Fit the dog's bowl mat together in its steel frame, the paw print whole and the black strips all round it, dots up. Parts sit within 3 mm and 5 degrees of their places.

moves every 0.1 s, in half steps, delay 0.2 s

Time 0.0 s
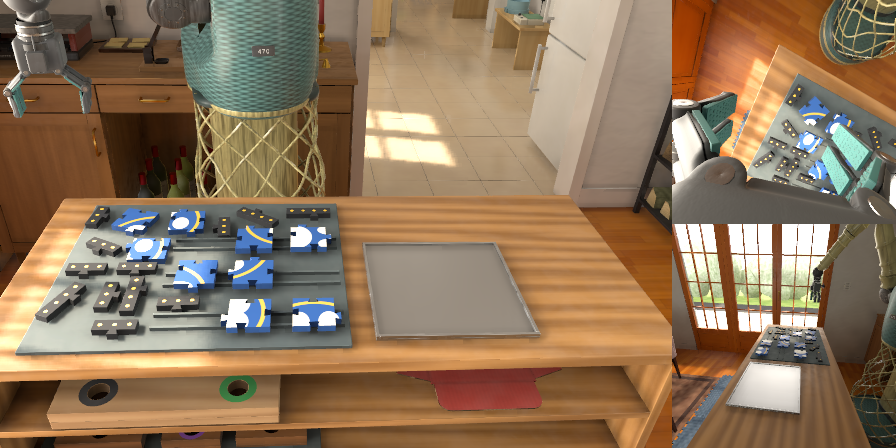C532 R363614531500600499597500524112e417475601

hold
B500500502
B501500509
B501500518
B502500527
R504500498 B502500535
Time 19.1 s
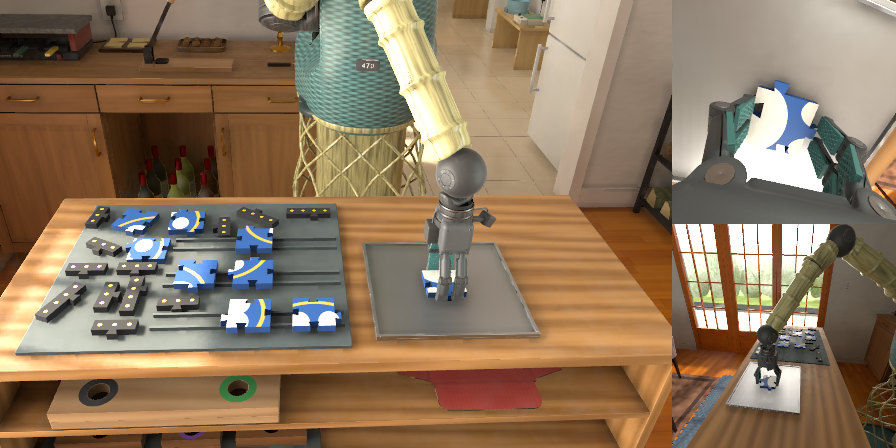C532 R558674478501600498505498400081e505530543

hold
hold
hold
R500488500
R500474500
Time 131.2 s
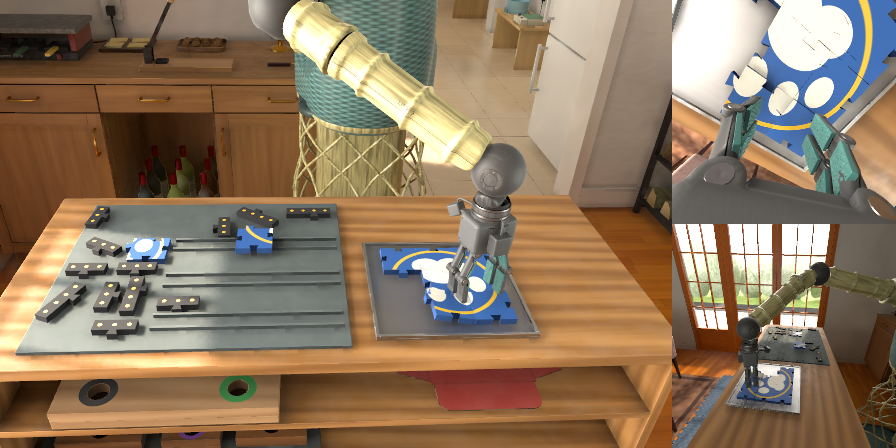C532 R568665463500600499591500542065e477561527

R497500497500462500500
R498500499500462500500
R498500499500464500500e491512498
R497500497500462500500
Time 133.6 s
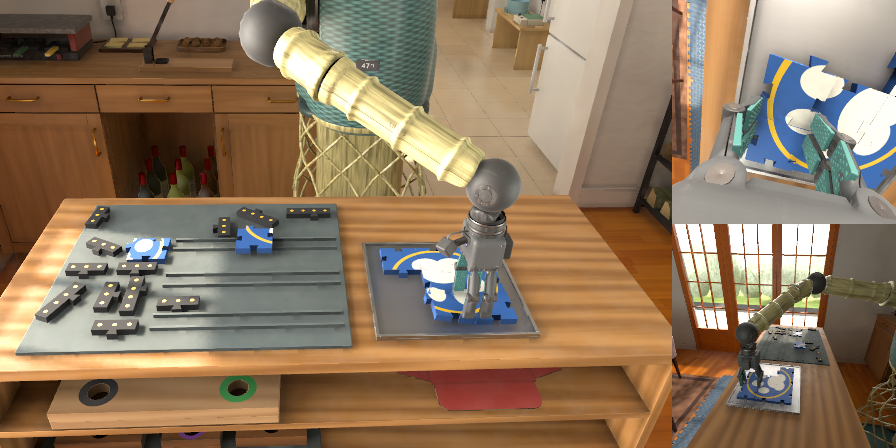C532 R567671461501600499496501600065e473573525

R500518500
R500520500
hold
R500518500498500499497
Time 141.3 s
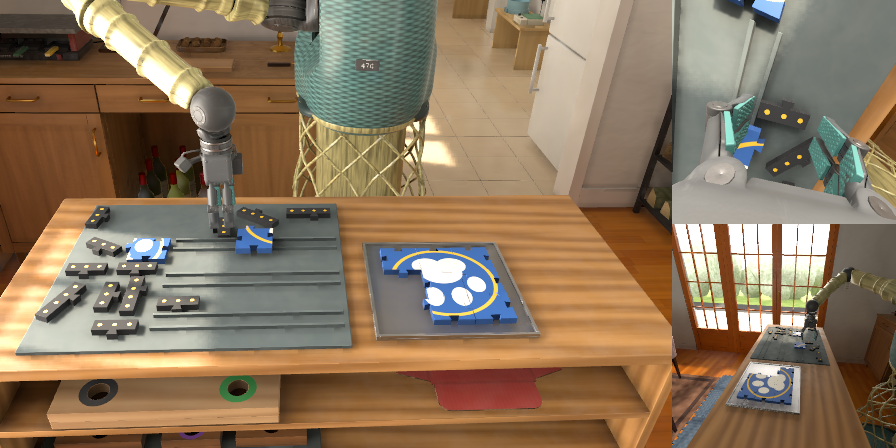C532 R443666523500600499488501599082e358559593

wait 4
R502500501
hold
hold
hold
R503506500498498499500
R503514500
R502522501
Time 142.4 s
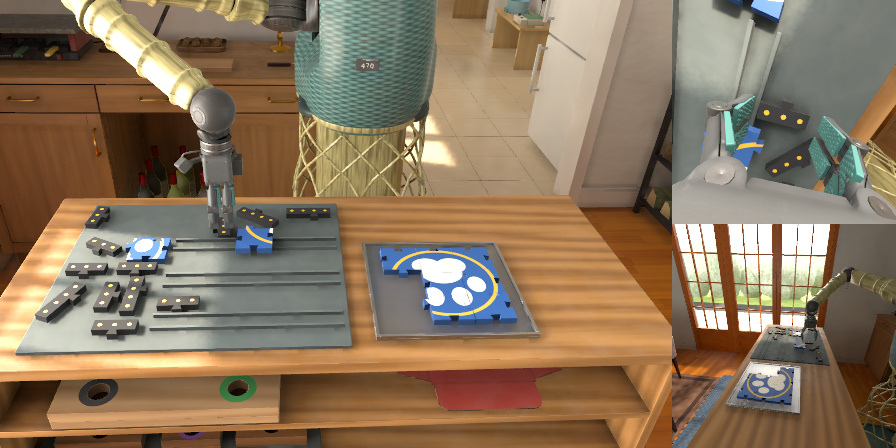C532 R443667523500600499488501599082e358560593

R502524501
R502522501
R501516498
R501508498
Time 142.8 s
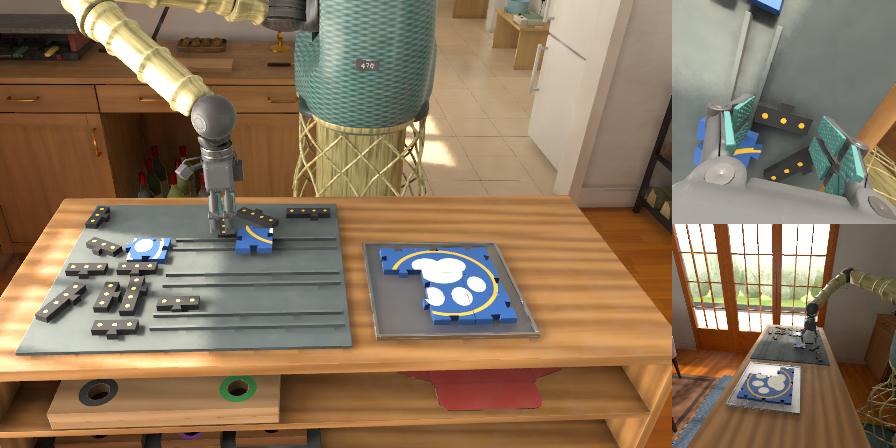C532 R443671524501600499487501599082e358561591

hold
hold
R502500501500500500482
hold
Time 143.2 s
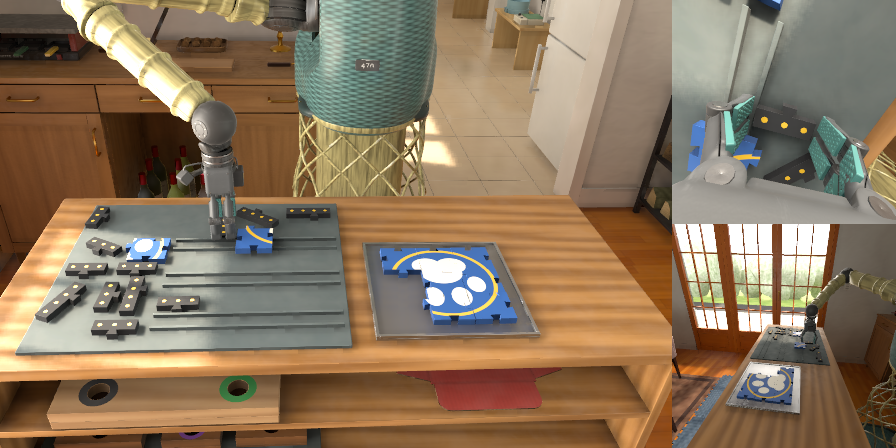C532 R443673523501600498487502599082e359561590

hold
hold
hold
hold
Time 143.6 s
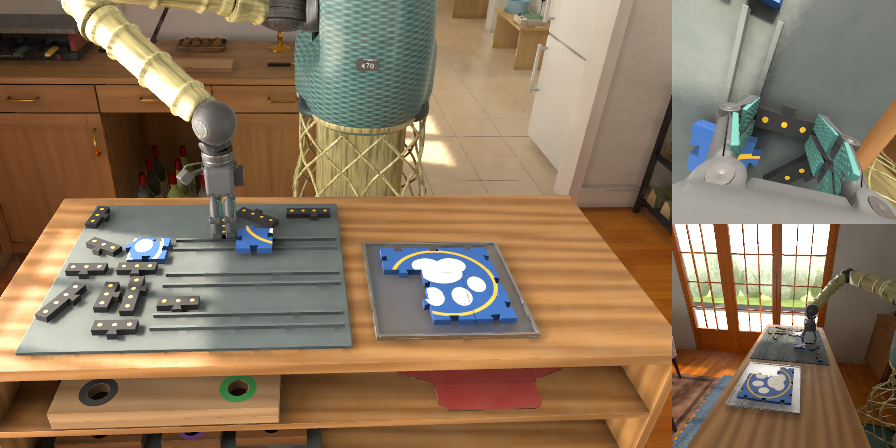C532 R444673523501600499487502599071e359561590

R500490500
R500478500500500500490e492500512
R503464500
R510458495499504502500
R523460485499514502500
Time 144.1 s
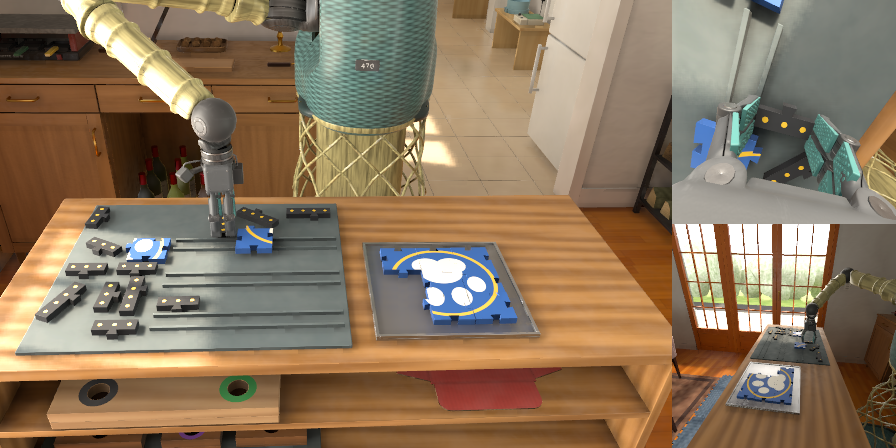C532 R443670524501600499487502599070e358561592

R540466474500524500500
R561476460500528500500e542478441
R574484450500530500500
R582494446500532500500
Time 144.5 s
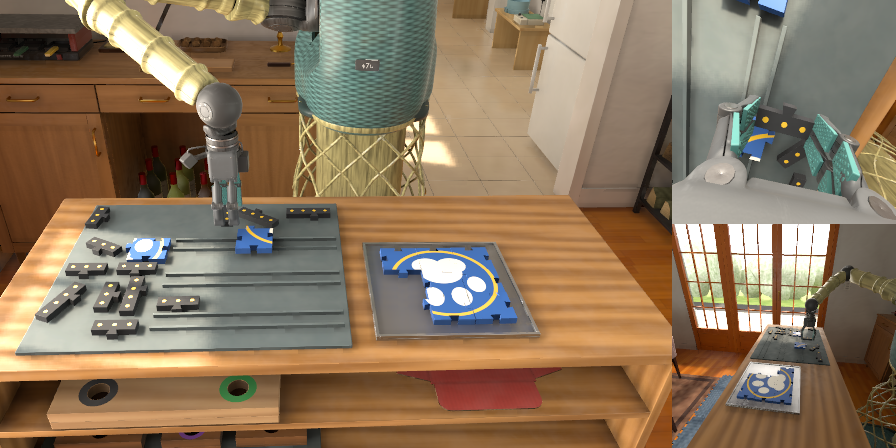C532 R450662519500600498500502600070e364555585

R586498445501532498500e573486417
R588498443500532500500e574492422
R589500442498532499500e576494426
R588500443498530499500e577496431
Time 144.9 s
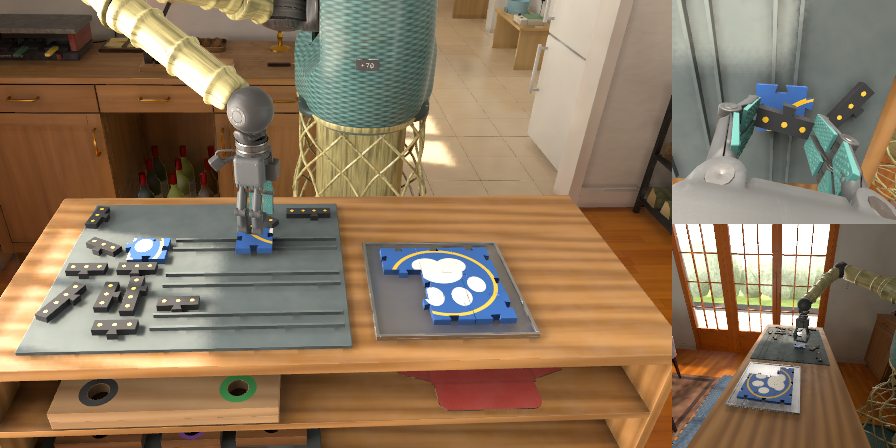C532 R468660507500600499524501597070e380551566

R588498443498530499500e583496434
R588500443498532499500e584498438
R586498442498532499500e582500444
R585500443500532500500e585504446
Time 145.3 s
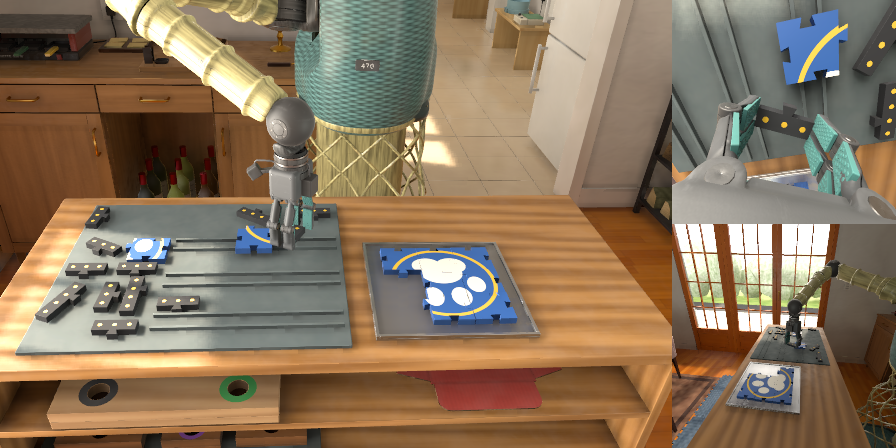C532 R488660495500600499547501588070e398550551

R588500443498532499500e584508451
R588500443497530500500e586508455
R586500445497530500500e589510457
R586498442498532499500e588512462
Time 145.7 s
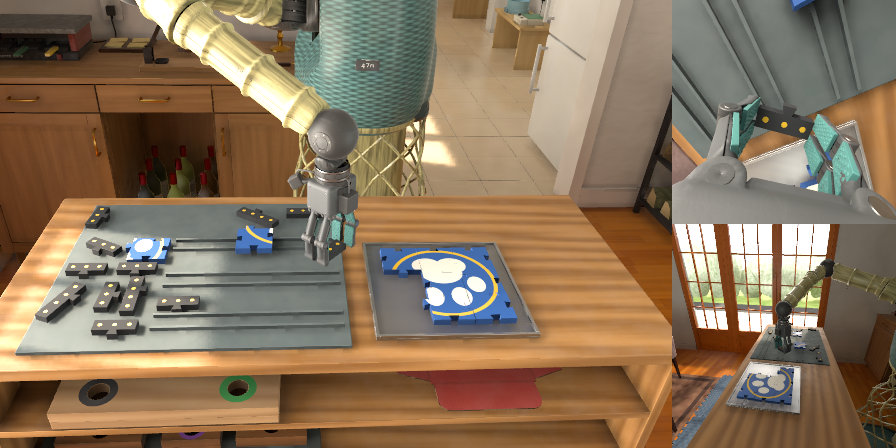C532 R507660482501600499567500574070e418552540

R586498442498532499500e591514464
R585500443500530500500e592516468
R583500445499530502500e591518473
R582498446497532500500e589522476
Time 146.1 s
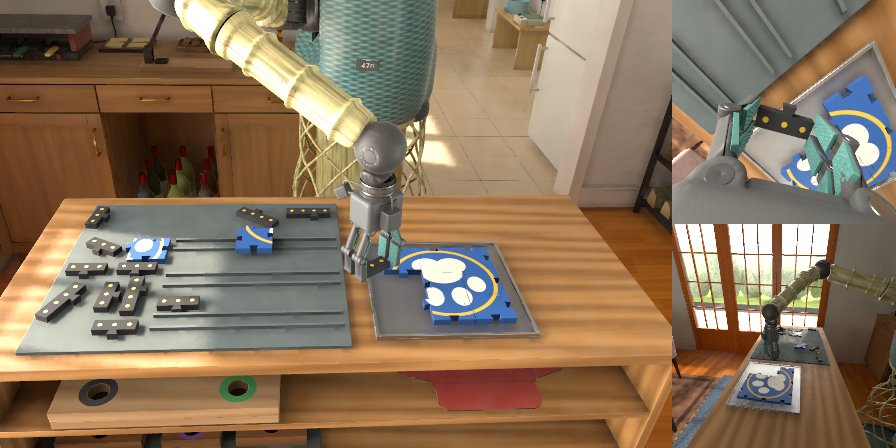C532 R526660469501600500583500556070e438555532

R578500448498532499500
R569504453498530499500
R562508458497532500500
R552516463497532500500
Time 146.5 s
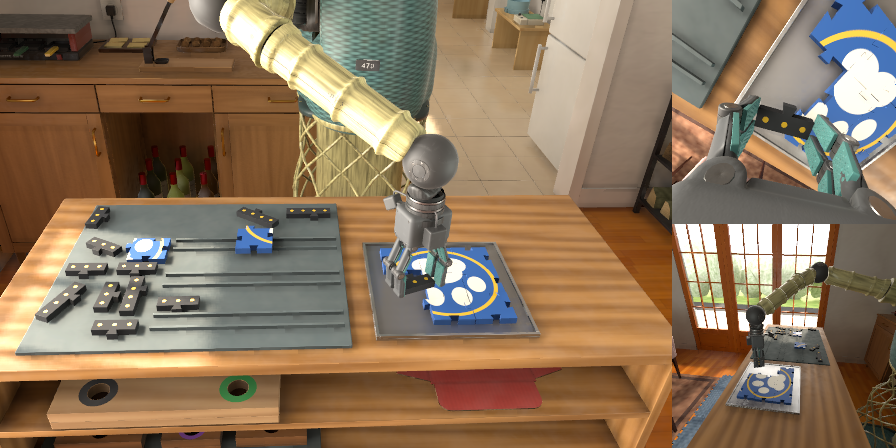C532 R544660458501600500594499535070e458560527

R544522469498530499500e556530493
R532526478498526499500e543534492
R523526483499522502500e535530496
R516522487499514502500e525522498
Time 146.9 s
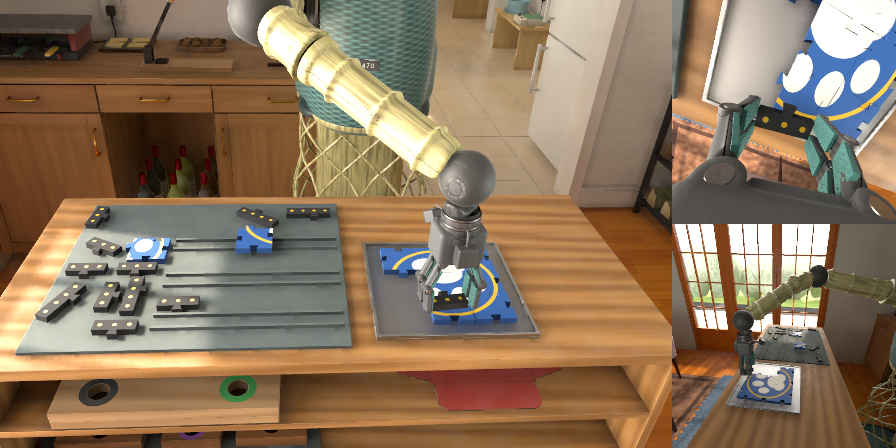C532 R555664451501600500599499512070e471566526

R512516492
R504508495
hold
R500500500
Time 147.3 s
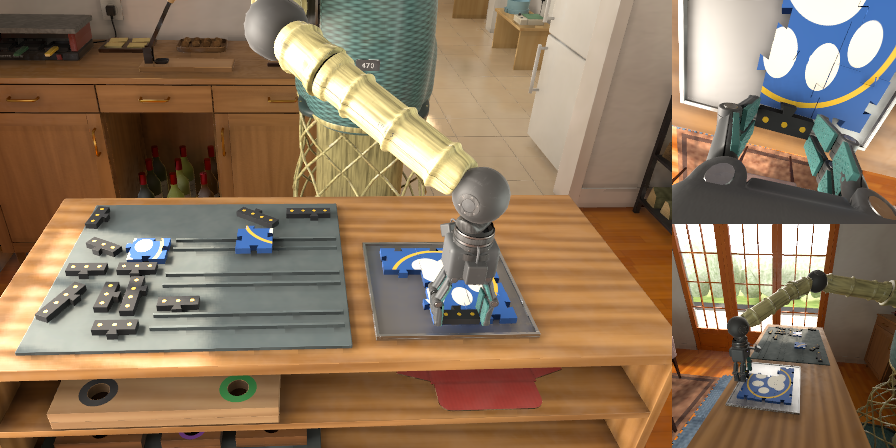C532 R559669448500600499600500503070e476570525

hold
hold
hold
R499500502
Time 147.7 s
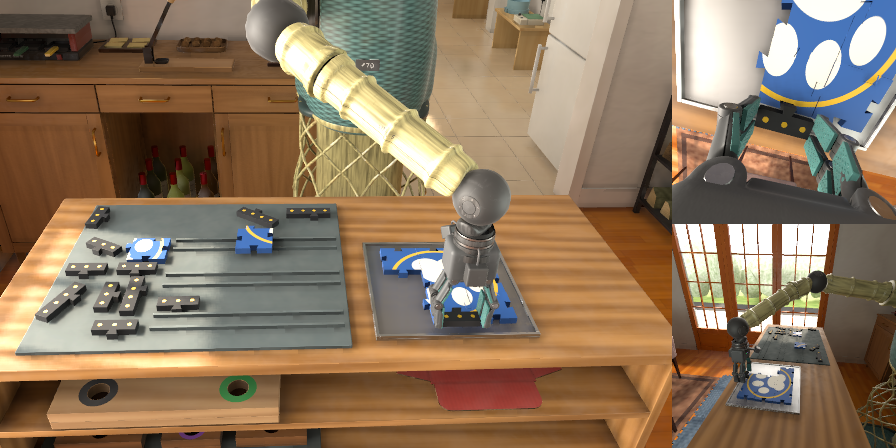C532 R559669448500600499600500504070e476570525

hold
hold
hold
hold
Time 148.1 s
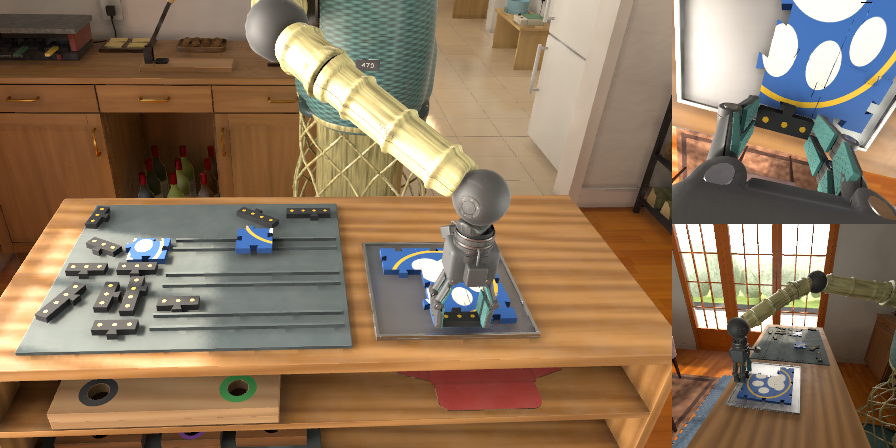C532 R559669448500600499600500504070e476570525

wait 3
R500500500
hold
hold
R497500497498502499500
R495500496
hold
R498500499
hold
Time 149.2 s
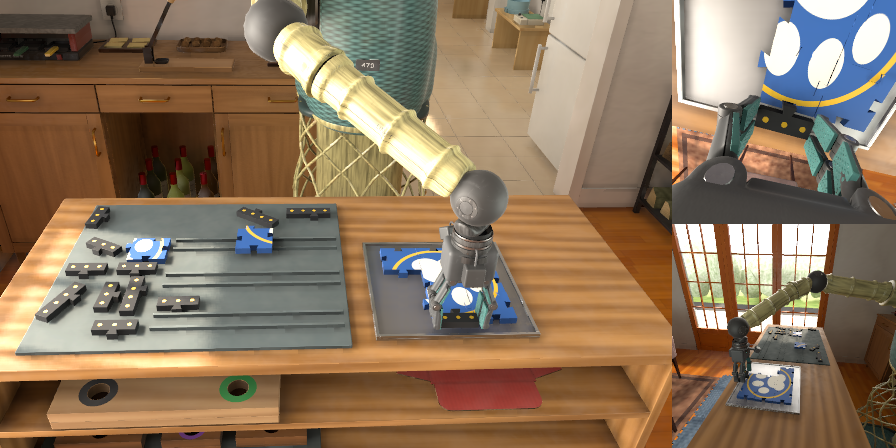C532 R558669447501600498600499503070e475570525

hold
R499500502
R500502503499500502500
R502504501
R502506501
R500508500
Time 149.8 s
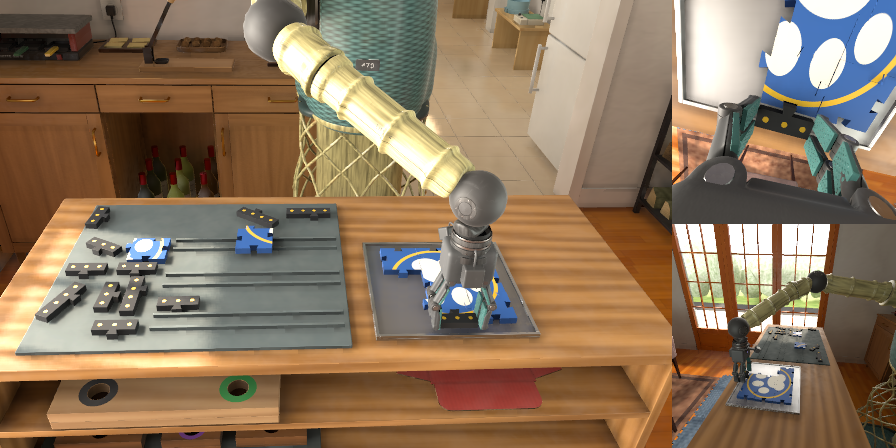C532 R558670448500600498600500503070e475570525

R500508500
R500506503
hold
R500508503
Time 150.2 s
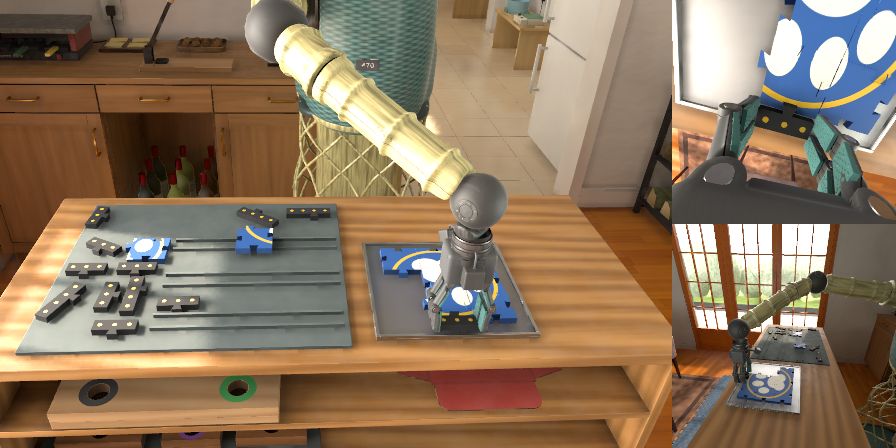C532 R558671448500600498600500503070e475571525

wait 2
R500504503
R500502503500500500512
R500500503
R502500501
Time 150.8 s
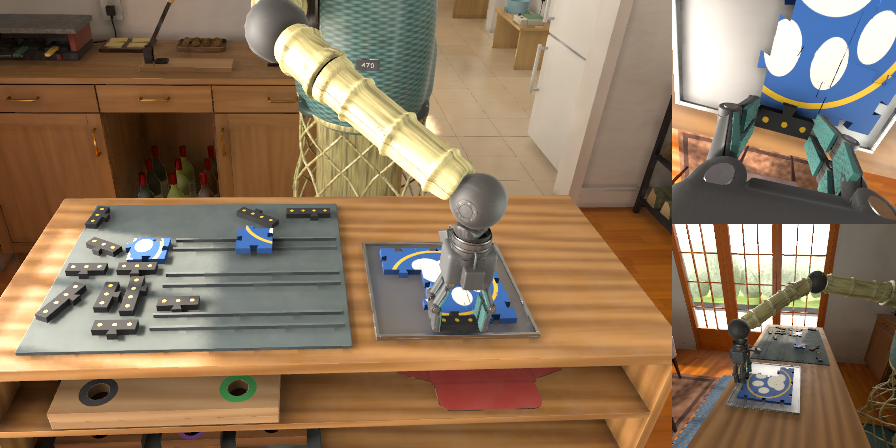C532 R558671448500600498600500503071e475571525

hold
R500498500
R500490500
R500480500
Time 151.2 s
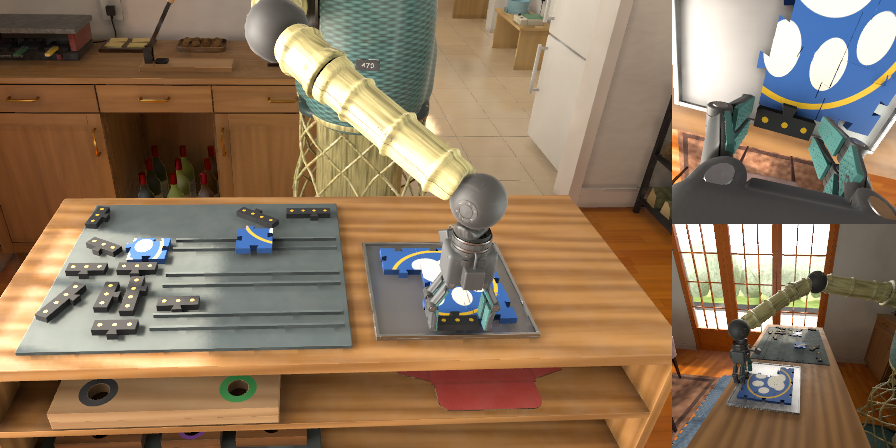C532 R558671448500600498600500503082e475570525

R500482503
R500490506501500498500
R499496504
R499498502
